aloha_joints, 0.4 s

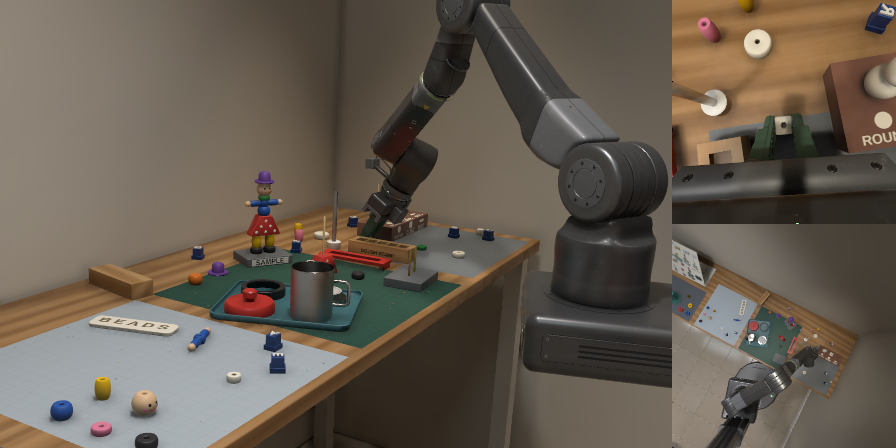R joints 46 60 73 34 22 128, 507 -484 18, 47 -20 -86, -39 -92 0, 19. Torso joints 461. Base. Camera 222 1256 458, 20 -95 -23, -98 -21 4
[0.811, 1.048, 1.273, 0.589, 0.377, 2.228, 0.17, 0.461, 0.000, 0.000, 0.000]

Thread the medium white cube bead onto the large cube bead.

[0.809, 1.000, 1.286, 0.541, 0.406, 2.281, 0.15, 0.461, 0.000, 0.000, 0.000]
